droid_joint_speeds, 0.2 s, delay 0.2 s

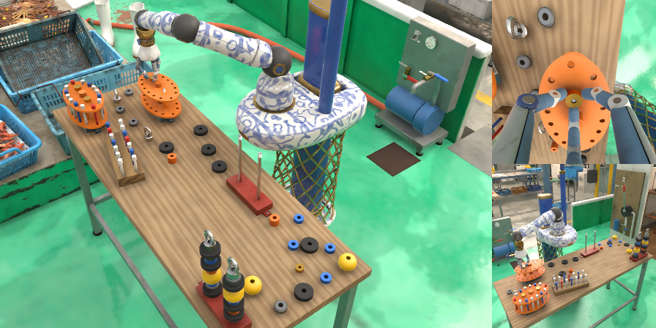R joints 25 63 -62 82 56 69 121, 334 -472 153, -1 -1 -100, -83 56 0, 28, tips 0 -21 147, 18 11 147, -20 11 148. Torso joints 578. Base. Camera 1091 1262 1326, -43 -61 -67, -82 58 1

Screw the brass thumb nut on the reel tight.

[0.15, -0.23, 0.37, 0.01, -0.36, -0.19, -1.87, 0.78, 0.000, 0.000, 0.000, 0.000, 0.000, 0.000, 0.000, -0.001, -0.005, 0.000, 0.000, 0.000, 0.00]
